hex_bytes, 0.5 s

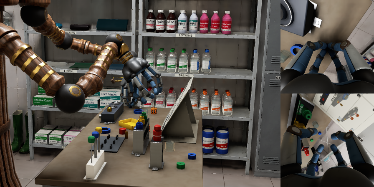R 63 364 1722, 62 77 -17, 72 -64 -28, 68, tips 0 -57 179, 31 0 179, 0 30 178, -31 0 178. L -52 571 2384, 0 100 0, -86 0 51, 14, tips 0 17 178, 16 0 178, 0 -16 178, -17 0 178. Base. Camera 601, 0 21 98, 100 -1 0

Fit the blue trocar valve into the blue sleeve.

599A9EC6EA83705A06C218008ED807800800800800800800800800800A3E6705EE800800800FF28007C37D37AE8037C48018547C385C8017B9800800800
